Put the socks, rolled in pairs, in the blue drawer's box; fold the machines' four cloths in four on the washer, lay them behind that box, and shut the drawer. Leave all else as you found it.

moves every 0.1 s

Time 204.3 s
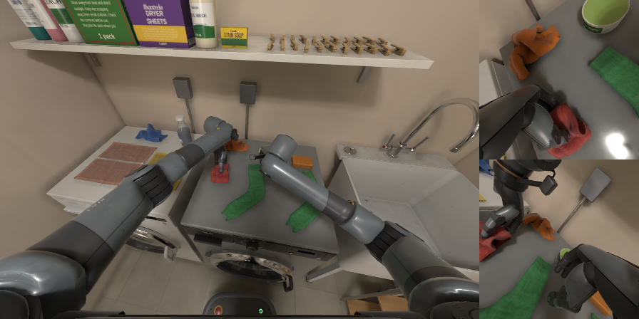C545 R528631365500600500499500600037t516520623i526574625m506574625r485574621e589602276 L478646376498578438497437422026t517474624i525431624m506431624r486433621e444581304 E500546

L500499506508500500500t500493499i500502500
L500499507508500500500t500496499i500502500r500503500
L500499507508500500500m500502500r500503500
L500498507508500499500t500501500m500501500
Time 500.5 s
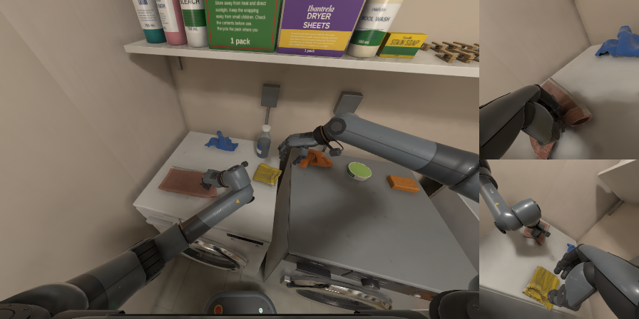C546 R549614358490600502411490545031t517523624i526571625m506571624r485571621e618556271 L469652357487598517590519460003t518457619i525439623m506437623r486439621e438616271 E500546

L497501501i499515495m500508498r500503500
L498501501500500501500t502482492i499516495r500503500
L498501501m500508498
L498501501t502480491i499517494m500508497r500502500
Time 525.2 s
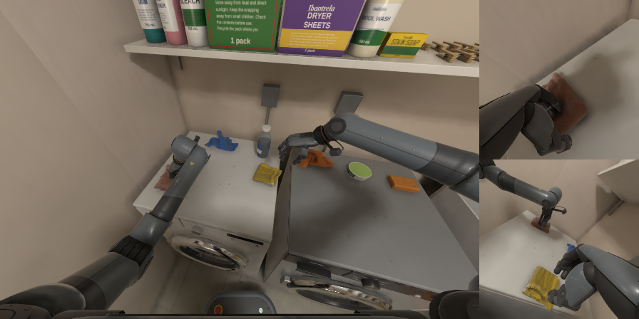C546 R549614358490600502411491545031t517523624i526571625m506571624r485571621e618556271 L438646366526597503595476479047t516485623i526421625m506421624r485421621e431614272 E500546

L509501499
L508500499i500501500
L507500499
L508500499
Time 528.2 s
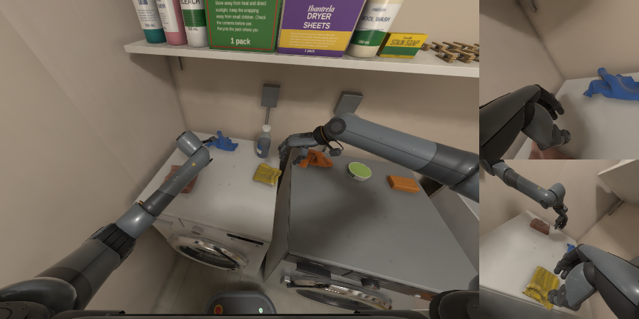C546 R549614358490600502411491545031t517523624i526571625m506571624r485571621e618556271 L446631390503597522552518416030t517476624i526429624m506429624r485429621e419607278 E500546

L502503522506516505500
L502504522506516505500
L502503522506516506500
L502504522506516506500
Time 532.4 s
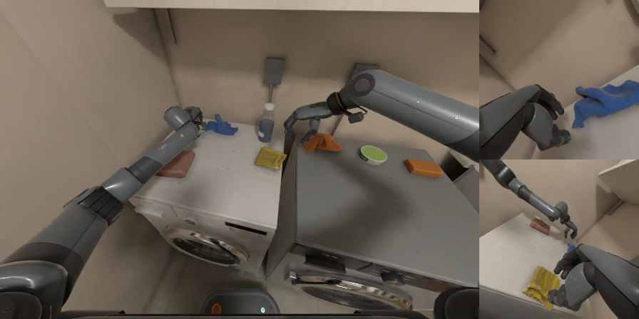C546 R549586358490600502411490546031t517523624i526571625m506571624r485571621e618547270 L449610418501591541497541409030t517476624i526429624m506429624r485429621e415588293 E500546

L501509516502502500500
L501509515
L501509514501500500500
L501509512
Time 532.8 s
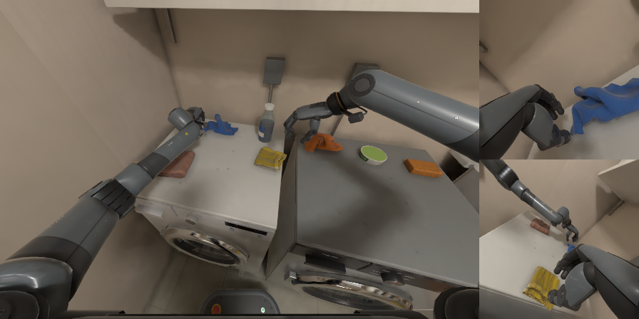C546 R549586358490600502411490546031t517523624i526571625m506571624r485571621e619547270 L450614425502590543495543410030t517476624i526429624m506429624r485429621e421586297 E500546

L502508510
L501505506
hold
hold
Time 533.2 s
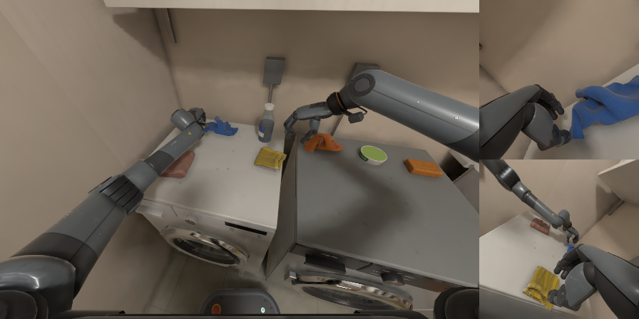C546 R549586358490600502411490546031t517523624i526571625m506571624r485571621e618547270 L450617428502590543495543410030t517476624i526429624m506429624r485429621e425585299 E500546

hold
R500500500
hold
L500501499
L501504498
L501507498
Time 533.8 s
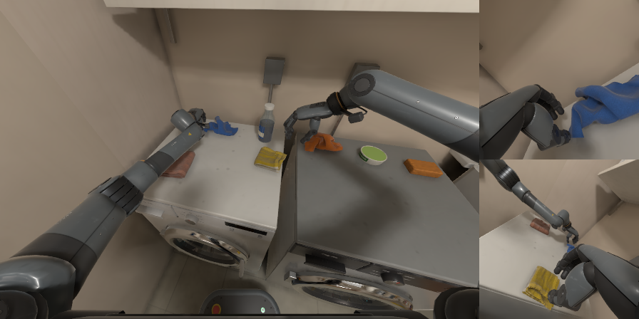C546 R549586358490599502411490546031t517523624i526571625m506571624r485571621e618547270 L450617428502590543496543410030t517476624i526429624m506429624r485429621e425586298 E500546

L502507497
L502507497
L501507499
L500506500
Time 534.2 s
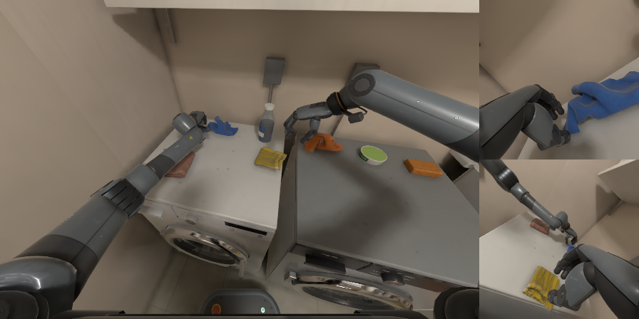C546 R549586358490599502411490546031t517523624i526571625m506571624r485571621e618547270 L451621427502590543496543410030t517476624i526429624m506429624r485429621e425587298 E500546

L500505500
L499504500
L499504500
Lt500502499
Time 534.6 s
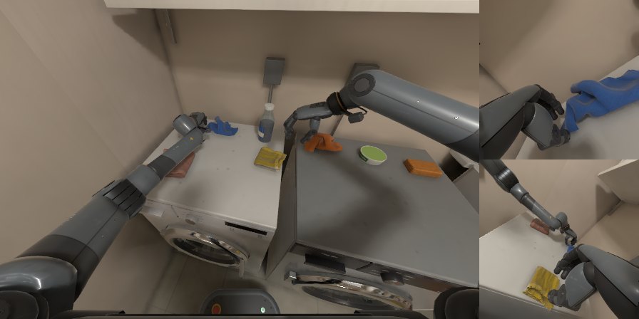C545 R549586358490599502411490546031t517523624i526571625m506571624r485571621e618547270 L451622427502590543495543410030t517475623i526429624m506429624r485429621e426588298 E500546

hold
Lt500503500
Lt500501500r500504500
L500502501t500495500i500503500m500502500r500505500
Lt501487498i499507499m500504499
L500503502t502477494i499513497m500507498r500503500
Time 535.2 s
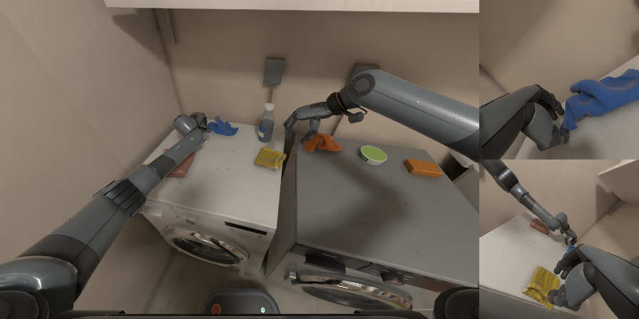C546 R549586358490599502411490546031t517523624i526571625m506571624r485571621e618547270 L451622427502590543496543410026t517474623i526431624m506430624r486433621e426588298 E500546

L501502502t502478493i499512497m500507498r500503500
L501500501t502478491i499513496m500509498r500504500
L501500501i499510497m500508498r500505500
L501501501t501490496r500504500
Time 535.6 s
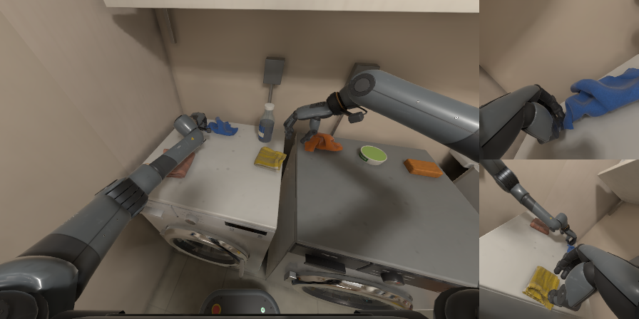C546 R549586358490599502411490546031t517523624i526571625m506571624r485571621e618547270 L451623428502590543496543410000t518451616i525442622m506441622r486437621e427587298 E500546

L501501501t502490496i499511497m500504499r500504500
L501501501m500504500r500504500
Lt502489495i499512496m500504500r500504500
L500500501t502488494i499513495m500505499r500504500
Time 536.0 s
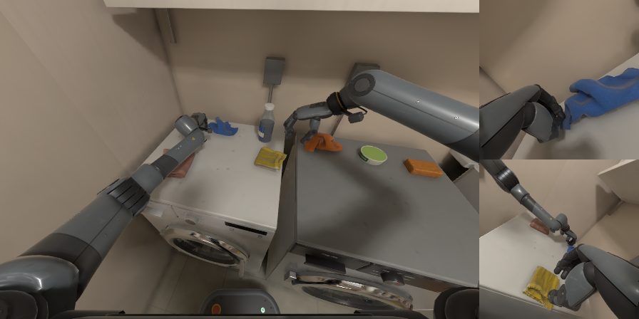C546 R549586358490599502411490546031t517523624i526571625m506571624r485571621e618547270 L452623428502590543495543410000t518450617i524443623m506444622r486442621e428587299 E500546

L500500502t503487494i499514495
L501501502m500504499r500502500
Lt503486494m500504499
Lt503485493i499515494m500505498r500502500
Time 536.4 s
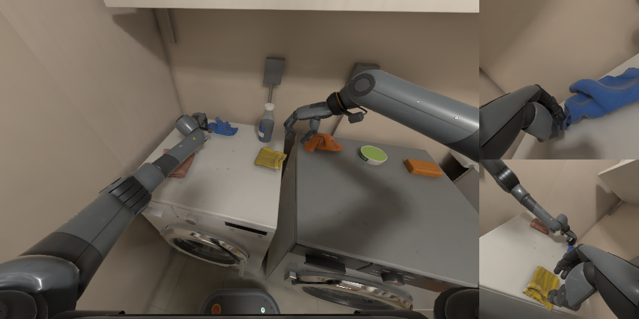C546 R549586358490599502411490546031t517523624i526571625m506571624r485571621e618547270 L452624429502590543495543410000t517450618i524443624m506446622r487445621e429587299 E500546

hold
Lt503485492i499516494m500506498r500502500
hold
Li499516493r500501500
Lt503484492i499516493r500501500
Li499517493r500501500
Lm500506497
L500498499t504483491r500501500
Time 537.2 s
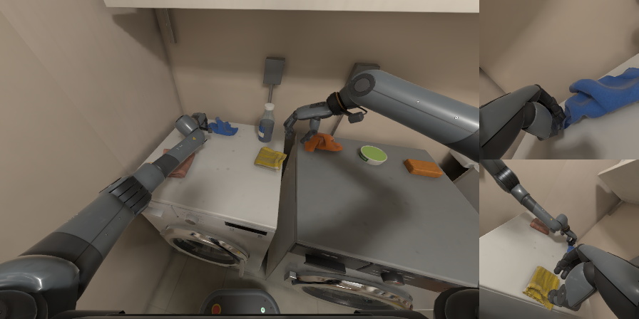C546 R549586358490599502411490546031t517523624i526571625m506571624r485571621e619547270 L452624429502590543495543410000t517450619i524444624m506446623r487448621e429587299 E500546

L500494498m500507497
L500490497r500501500
L500488497
L500489497i499517492
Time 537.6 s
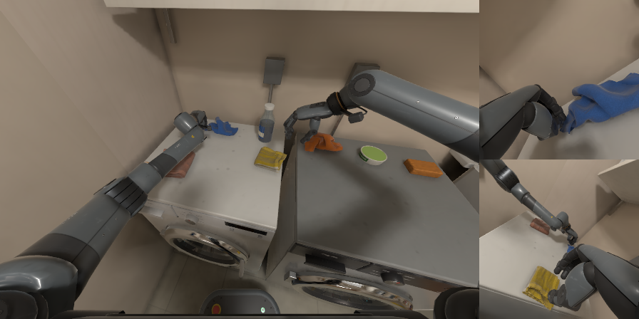C546 R549586358490599502411490546031t517523624i526571625m506571624r485571621e619547270 L452619428502590543496543410000t517450619i524444624m506447623r487449621e427587298 E500546

L501490497
L500492498r500499500
hold
Lt503485492i499516493m500506497
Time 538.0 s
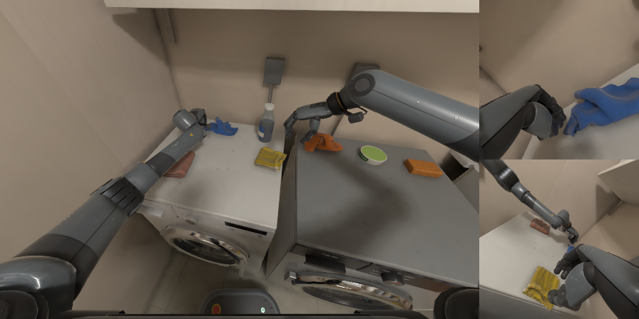C546 R549586358490599502411490546031t517523624i526571625m506571624r485571621e619547270 L452617427502590543496543410000t517450619i524444624m506447623r487448621e425586298 E500546

Lt502493496i499511496m500503499
Lt501500499i500506498m500501500
L500502502501500500500t500508502i500501500m500499501
L501505505503500500500t499509502i500500501m500498501
L502508507505500499500
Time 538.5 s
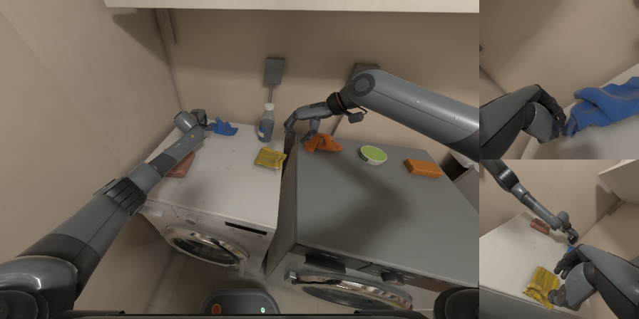C546 R549586358490600502411490546031t517523624i526571625m506571624r485571621e619547270 L453618429502589546496546411000t517457620i524444625m506446624r487448621e427587298 E500546

L502509507505500499500t499507503i500503501m500502501
L502509505503500500500i500504500
L501507502m500503500
L500506500t501499501i500506499m500505500r500504500
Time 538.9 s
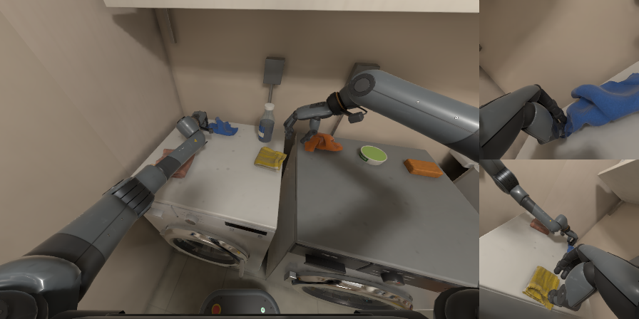C546 R549586358490599502411490546031t517523624i526571625m506571624r485571621e618547270 L453622430503587549496549413000t516463623i524447625m506448625r487448621e431588299 E500546

L499507500t501497501i500505499m500505500
L500507501t501497500
L501506501t500496500
L500505500500500500500t501495500i500503499m500502499
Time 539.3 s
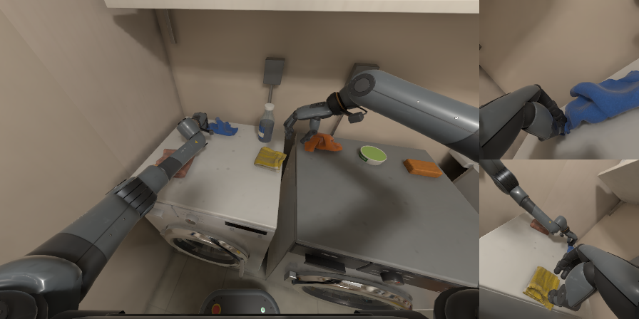C545 R549586358490599502411490546031t517523624i526571625m506571624r485571621e618547271 L453623431503587549496549413000t516459623i524449625m506451626r487452621e432588300 E500546

L500501501i500504499
Lt501495500
Lt501496498m500504498
Lt501494498i500505498
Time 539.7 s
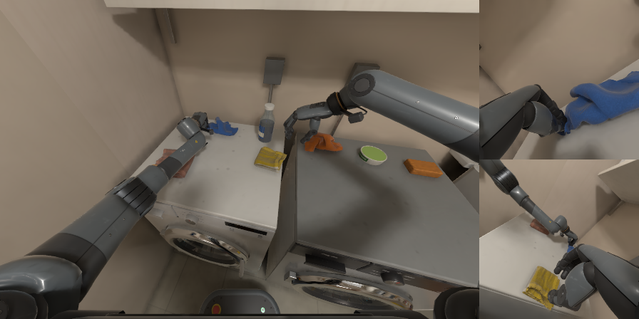C546 R549586358490599502411490546031t517523624i526571625m506571624r485571621e618547270 L454623431503587549496549413000t516459624i524449625m506450626r487452621e432588299 E500546

Li500506498
Lt502487496i499509497m500506497
Lt504475489i499515493m500509495
Lt506466483i498521490m500512493
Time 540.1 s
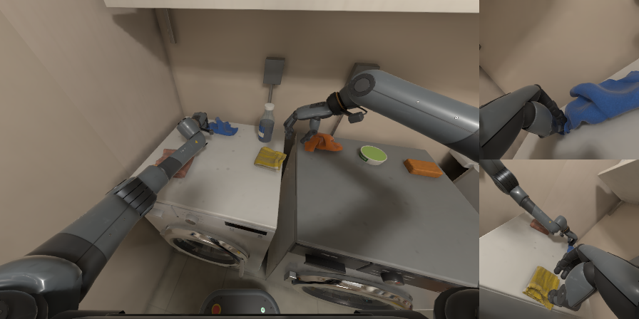C546 R549586358490599502411490546031t517523624i526571625m506571624r485571621e618547270 L454623431503587549496549413000t516457624i524450625m506451626r487452621e432588299 E500546

hold
Lt506469484
hold
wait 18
L499502501
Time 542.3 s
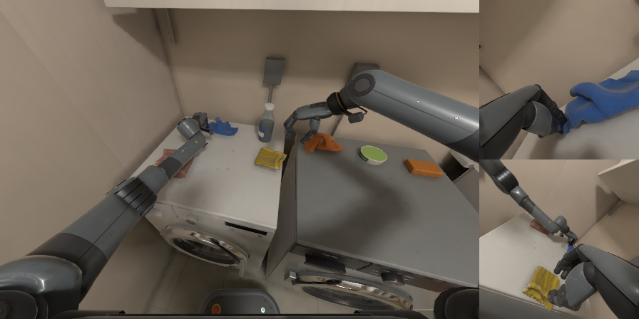C546 R549586358490599502411490546031t517523624i526571625m506571624r485571621e618547270 L453623431503587549496549413000t515456623i524450625m506451626r487452621e432588299 E500546

L498504501
L498506501
L498508501
L498508501
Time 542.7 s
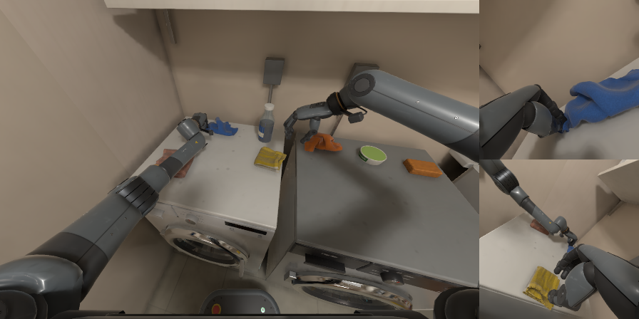C545 R549586358490599502411490546031t517523624i526571625m506571624r485571621e618547271 L453624432503587550495550413000t515455623i524450625m506451626r487452621e434588300 E500546

Lm500512493
hold
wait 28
L499507494
L500506488497500500500
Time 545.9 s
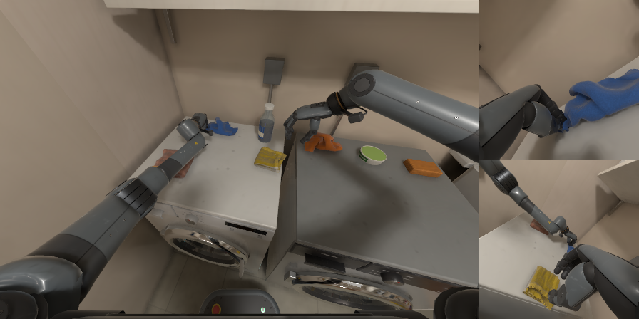C546 R549586358490599502411490546031t517523624i526571625m506571624r485571621e618547270 L453624430503587549495550413000t515454623i524450625m506450626r487452621e432589299 E500546

L500505484496500500500
L502505481496499500500
L504505479495499500500
L506505479494500500500
